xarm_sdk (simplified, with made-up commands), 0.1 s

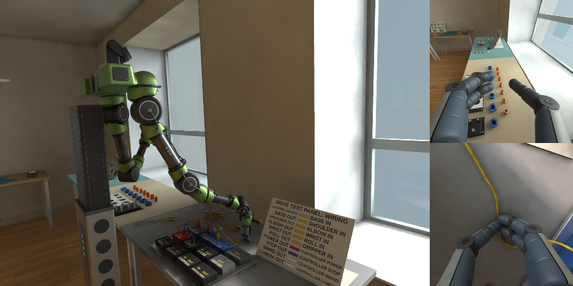R 601 -280 10, 0 0 -100, -93 -37 0, 0, tips 0 -7 146, 12 4 148, -12 3 147. L 466 639 502, 15 92 -35, 98 -19 -8, 24, tips 0 21 145, 12 -19 146, -12 -20 147. Base. Camera -365 -1282 719, 60 79 -11, 79 -61 -5
right.set_servo_cartesian([600.5, -280.3, 9.6, -179.9, -0.2, -68.1])
right.set_gripper_position(0)
right.move_thumb(0.0, -7.0, 146.2)
right.move_index(11.5, 3.5, 147.5)
right.move_middle(-11.5, 3.4, 147.5)
left.set_servo_cartesian([465.5, 638.7, 501.8, -167.9, -68.9, 67.6])
left.set_gripper_position(163)
left.move_thumb(0.0, 21.4, 145.2)
left.move_index(11.5, -19.4, 146.2)
left.move_middle(-11.5, -20.3, 146.9)
base.move(0.0, 0.0, 0.0)

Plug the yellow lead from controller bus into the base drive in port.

right.set_servo_cartesian([599.6, -280.4, 7.4, -180.0, -0.1, -68.1])
right.move_thumb(0.0, -3.0, 144.2)
right.move_index(11.5, -0.5, 145.5)
right.move_middle(-11.5, -0.6, 145.5)
left.set_servo_cartesian([466.1, 638.6, 501.6, -167.8, -68.9, 67.6])
